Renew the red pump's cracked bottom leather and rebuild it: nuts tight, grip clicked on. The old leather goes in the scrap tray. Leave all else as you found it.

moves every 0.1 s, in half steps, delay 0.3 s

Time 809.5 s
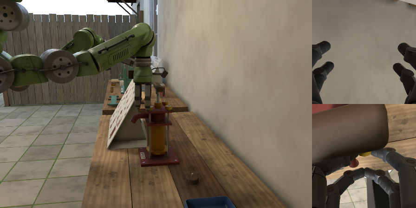C515 R486563478499600500496500400016t517485645i518517646m482505642r482496642e425521436 L476528543581541542453500588102t519559646i518441647m482441647r482558647e360541504

R504502496500498500500t500500499i500501499m500501499r500499499
R501500494500494500500t500498500i500502500m500503500r500498500
R485498493500492500500t501493500i500506500m500512502r500488502
R467498493500488500500t502492501m500514503r500486503
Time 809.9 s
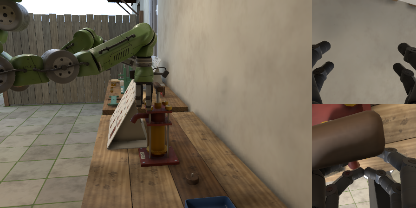C515 R487563478500600500493500400022t516481646i518520647m482507643r482493643e426521436 L476528543581541542453500588102t519559646i518441647m482441647r482558647e360541504

R458498498500486500500t502493501i500502500m500512503r500487503
R464498503500484500500t501499501m500507502r500492502
R474500524500484500500t500502500i500499500m500504501
R483500549500486500500t500503500
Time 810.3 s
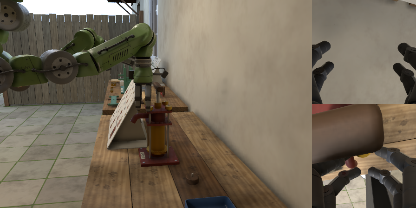C515 R484563477500600500501500400035t518474646i518525646m482519645r482482645e422522434 L477528543581541542453500588102t519559646i518441647m482441647r482558647e360541504

R497500556500490500500
R508498547500494500500m500501500r500499500
R508498527
R501498508502498500500
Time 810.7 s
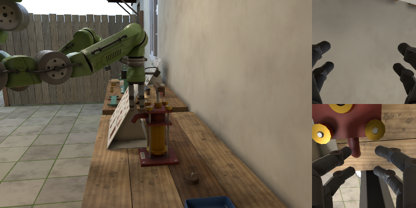C515 R479563482500600500510500401034t518475647i518525646m482523647r482477646e420522436 L476528543581541543453500588102t519559646i518441647m482441647r482558647e360541504

hold
hold
hold
hold
